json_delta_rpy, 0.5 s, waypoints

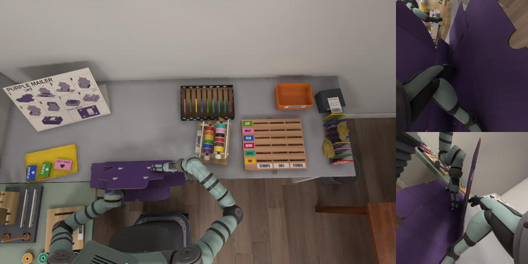R 457 -109 870, 2 33 -94, 6 94 33, 81, tips 12 -31 89, 18 111 89, 3 111 90. L 426 81 798, 38 24 -89, -58 81 -3, 81, tips 12 31 89, 17 -112 88, 3 -108 92. Base. Camera 276 -283 2206, 27 0 -96, -3 -100 -1

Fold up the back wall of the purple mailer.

{"right": {"position": {"x": 74.7, "y": -41.5, "z": 26.5}, "rotation": {"roll": -4.4, "pitch": 3.1, "yaw": -4.9}, "thumb": {"thumb_x": -0.1, "thumb_y": -0.2, "thumb_z": -0.1}, "index": {"index_x": 2.0, "index_y": -1.5, "index_z": 1.7}, "middle": {"middle_x": 0.1, "middle_y": 0.0, "middle_z": -0.1}}, "left": {"position": {"x": 1.0, "y": 1.3, "z": -4.3}, "rotation": {"roll": 0.5, "pitch": 0.3, "yaw": 0.4}, "thumb": {"thumb_x": 4.7, "thumb_y": -0.1, "thumb_z": 0.1}, "index": {"index_x": 2.0, "index_y": 5.0, "index_z": 4.0}, "middle": {"middle_x": 0.3, "middle_y": -2.6, "middle_z": -1.6}}}
